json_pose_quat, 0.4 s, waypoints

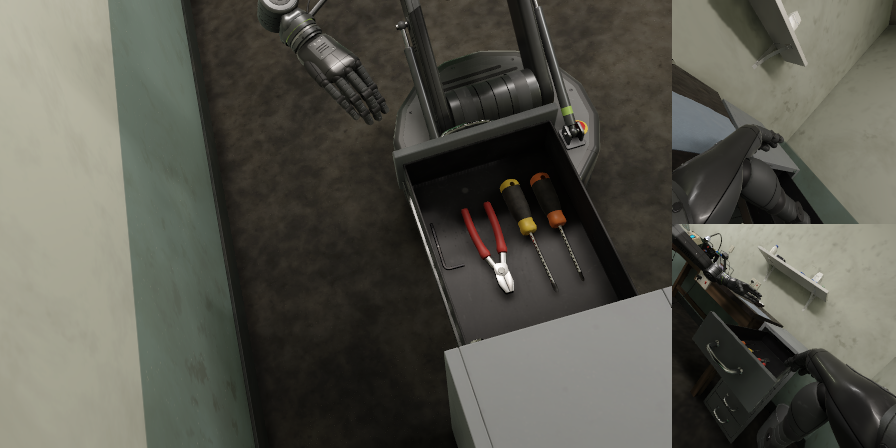R 197 -328 142, 46 22 -86, 78 37 51, 96, tips 15 -12 123, 21 106 124, 4 106 125, -13 107 122, -28 104 102. L 519 99 208, -14 -99 -1, -95 14 -27, 96, tips 15 12 123, 21 -106 124, 4 -106 125, -13 -107 122, -28 -104 102. Camera 876 -378 1021, -47 -5 -88, 23 96 -18
{"right": {"position": [0.197, -0.328, 0.142], "rotation": [0.142, 0.517, 0.814, 0.224], "gripper": 0.096, "thumb": [0.015, -0.012, 0.123], "index": [0.021, 0.106, 0.124], "middle": [0.004, 0.106, 0.125], "ring": [-0.013, 0.107, 0.122], "little": [-0.028, 0.104, 0.102]}, "left": {"position": [0.519, 0.099, 0.208], "rotation": [0.464, 0.388, -0.594, 0.531], "gripper": 0.096, "thumb": [0.015, 0.012, 0.123], "index": [0.021, -0.106, 0.124], "middle": [0.004, -0.106, 0.125], "ring": [-0.013, -0.107, 0.122], "little": [-0.028, -0.104, 0.102]}}

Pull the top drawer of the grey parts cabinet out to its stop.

{"right": {"position": [0.196, -0.348, 0.154], "rotation": [0.137, 0.494, 0.827, 0.230], "thumb": [0.015, -0.012, 0.124], "index": [0.021, 0.106, 0.125], "middle": [0.004, 0.107, 0.126]}, "left": {"position": [0.519, 0.099, 0.207], "rotation": [0.465, 0.389, -0.593, 0.530]}}
